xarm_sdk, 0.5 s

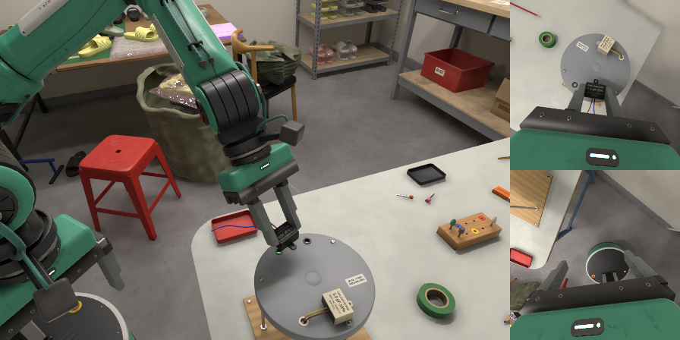R 574 70 238, 0 0 -100, 0 -100 0, 110. L 714 327 215, 50 -17 -85, -32 -95 0, 37. Camera 870 20 607, -43 66 -62, 86 51 -5
right.set_servo_cartesian([574.4, 69.7, 238.4, 179.9, 0.0, 0.0])
right.set_gripper_position(850)
left.set_servo_cartesian([713.9, 326.8, 215.5, 179.9, -31.6, -18.3])
left.set_gripper_position(288)

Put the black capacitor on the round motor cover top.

right.set_servo_cartesian([574.2, 69.6, 238.5, 180.0, 0.0, 0.0])
left.set_servo_cartesian([791.3, 326.3, 196.6, 180.2, -32.1, -21.4])
left.set_gripper_position(252)
